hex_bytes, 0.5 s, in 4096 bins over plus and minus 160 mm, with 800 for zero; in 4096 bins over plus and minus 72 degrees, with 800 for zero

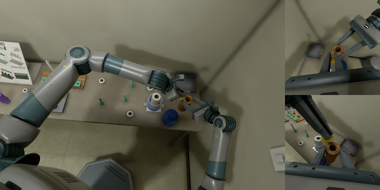R 302 832 378, -35 64 69, 89 0 46, 54. L 261 784 399, 64 76 14, 22 0 -98, 14. Base. Camera 1076, 5 90 44, 100 -6 0

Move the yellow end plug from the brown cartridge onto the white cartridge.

8057FC804800800800A7634F5207CE8637F578BFFF800800800
